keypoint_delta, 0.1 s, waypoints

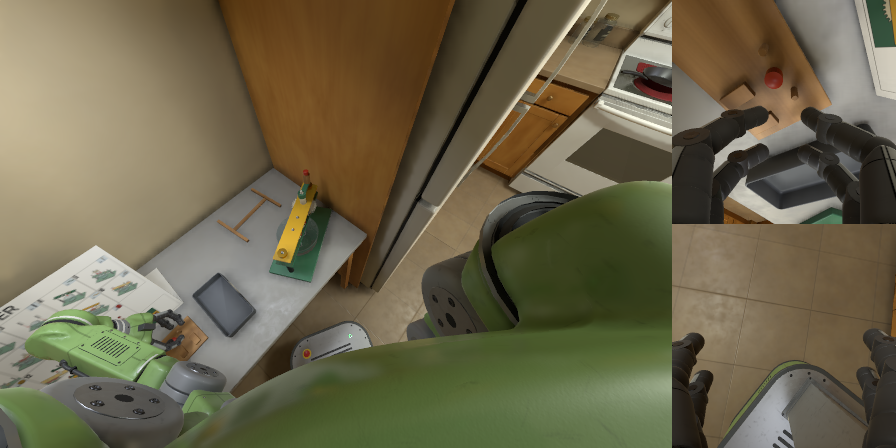R 314 1095 -168, 37 88 -29, -49 -8 -87, 126, tips 18 -74 147, 18 74 147, -18 74 147, -18 -74 147. L -484 744 54, 24 97 8, -31 0 95, 26, tips 19 21 146, 18 -21 146, -18 -21 147, -18 21 146. Base. Head -20 60. Camera 1661, 0 87 50, 100 0 0

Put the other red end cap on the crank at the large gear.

R500500499500499502500501502i500500500m500500500r500500500 L487507485501501494496501501t500499500i500499500m500501500r500500500 B500500500 E502498
